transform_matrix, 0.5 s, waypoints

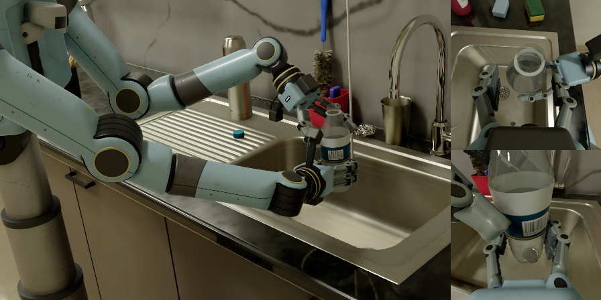R 650 70 101, 50 84 -21, 86 -51 0, 56. L 640 61 164, 51 -53 -68, -70 -71 3, 84. Camera 542 -1125 698, -10 91 -41, 99 5 -11
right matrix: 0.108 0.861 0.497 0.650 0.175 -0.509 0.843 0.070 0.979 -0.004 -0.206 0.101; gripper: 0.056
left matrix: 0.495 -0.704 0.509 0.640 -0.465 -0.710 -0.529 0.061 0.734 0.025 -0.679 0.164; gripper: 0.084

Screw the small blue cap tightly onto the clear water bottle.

right matrix: 0.108 0.858 0.502 0.650 0.167 -0.513 0.842 0.069 0.980 -0.007 -0.199 0.101; gripper: 0.047
left matrix: 0.787 -0.159 0.596 0.575 0.026 -0.956 -0.291 0.158 0.616 0.245 -0.749 0.184; gripper: 0.072
